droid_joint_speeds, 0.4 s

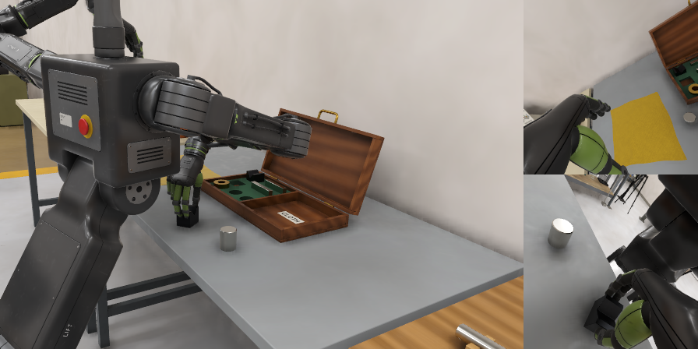R joints 72 8 -95 103 107 -96 -104, 233 -1 45, 0 0 -100, -93 -38 0, 48, tips 15 15 125, 24 78 125, 6 78 126, -10 40 66, -22 40 59. L joints 46 111 -5 118 111 -84 25, 310 398 405, 0 0 -100, -100 0 0, 96, tips 15 12 123, 21 -106 124, 4 -106 125, -13 -107 122, -28 -104 102. Torso joints 453. Base. Camera -559 -951 522, 72 63 -29, 67 -74 4

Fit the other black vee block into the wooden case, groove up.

[0.00, 0.00, 0.00, 0.00, 0.00, 0.00, 0.00, 0.70, 0.010, 0.107, -0.038, -0.005, -0.058, -0.014, -0.002, -0.057, -0.020, 0.000, -0.001, -0.011, 0.002, 0.000, -0.008, 0.00, 0.00, 0.00, 0.00, 0.00, 0.00, 0.00, 0.00, 0.000, 0.000, 0.000, 0.000, 0.000, 0.000, 0.000, 0.000, 0.000, 0.000, 0.000, 0.000, 0.000, 0.000, 0.000, 0.000, 0.000, 0.000, 0.000]
